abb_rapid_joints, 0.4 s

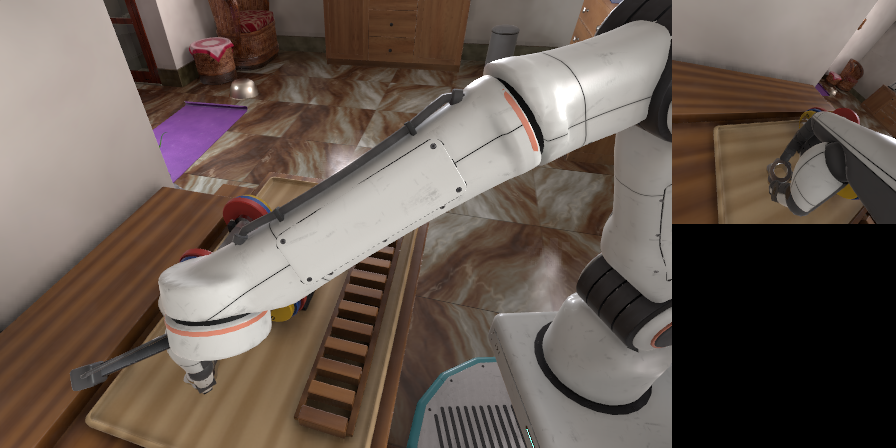R joints -13 18 100 -59 62 85, 683 35 79, 11 8 -99, 47 -88 -2, 21, tips 21 37 176, 21 95 177, 9 64 89, -15 61 80, -31 59 73. Torso joints 362. Base. Camera 463 332 596, 2 -76 -65, -100 1 -4
MoveAbsJ [-13.3,17.9,100.1,-59.0,62.0,84.6], vmax, fine, tool0;
g_MoveTo 20.7;
Set_thumb [20.6,37.2,175.6];
Set_index [21.1,94.6,176.9];
Set_middle [9.5,63.8,89.2];
Set_ring [-14.6,60.9,79.7];
Set_little [-31.3,59.4,72.6];
Set_torso [361.8];
Set_base [0.0,0.0,0.0];

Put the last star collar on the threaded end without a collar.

MoveAbsJ [-11.5,20.2,92.7,-53.8,70.0,58.0], vmax, fine, tool0;
g_MoveTo 5.4;
Set_thumb [23.3,67.3,166.6];
Set_index [25.6,65.3,167.2];
Set_middle [9.5,63.8,89.1];
Set_ring [-15.0,61.4,79.4];
Set_little [-30.6,59.3,72.5];
